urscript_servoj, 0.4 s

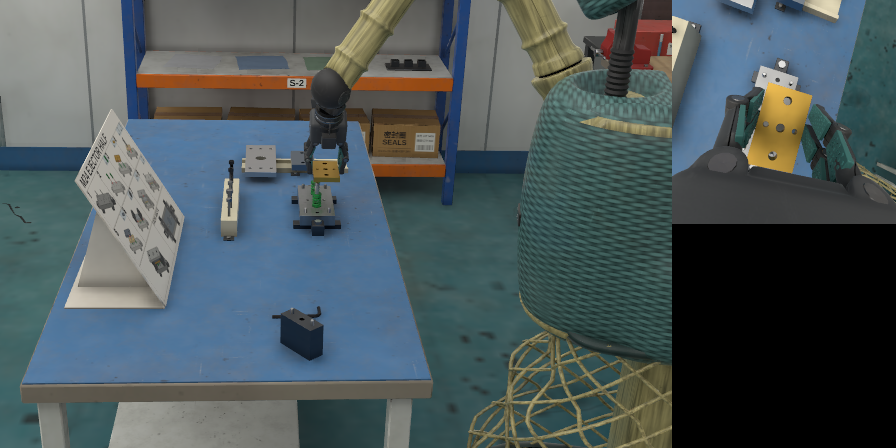R joints 153 8 15 121 -58 -50 -48, 639 -243 133, 10 -43 -90, -97 -23 0, 60. Torso joints 518. Base. Camera 320 1801 922, 13 -90 -42, -99 -16 3
servoj([2.6642, 0.1429, 0.2661, 2.1142, -1.0106, -0.8711, -0.8398])
rq_move(119)
set_torso([0.518])
set_base([0.000, 0.000, 0.0000])

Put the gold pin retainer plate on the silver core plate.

servoj([2.6248, 0.1410, 0.2519, 2.0687, -1.0197, -0.8617, -0.8550])
rq_move(141)
set_base([0.000, 0.000, -0.0002])
